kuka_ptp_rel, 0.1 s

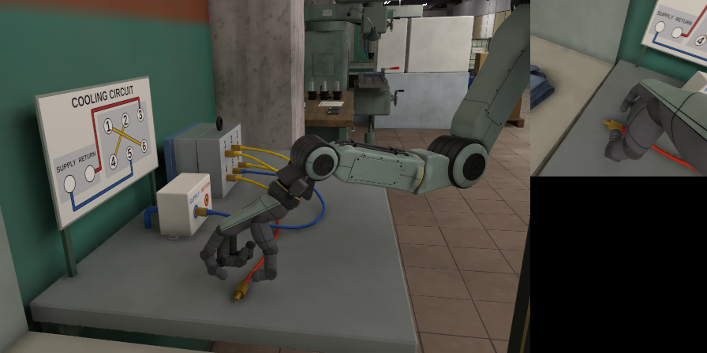R joints -99 25 80 -8 -65 43, -37 691 865, -31 14 -94, 44 90 -1, 27, tips 22 24 128, 23 88 131, 8 53 89, -14 49 79. Torso joints 661. Base. Camera -711 792 1277, 93 -21 -30, -23 -97 -3

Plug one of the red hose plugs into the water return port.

PTP_REL {A1 -0.14, A2 0.08, A3 -1.17, A4 -0.50, A5 0.46, A6 0.78}
GRIP(25.2)
SET_thumb({thumb_x 0.1, thumb_y 2.2, thumb_z 1.0})
SET_index({index_x 0.0, index_y -2.1, index_z 0.0})
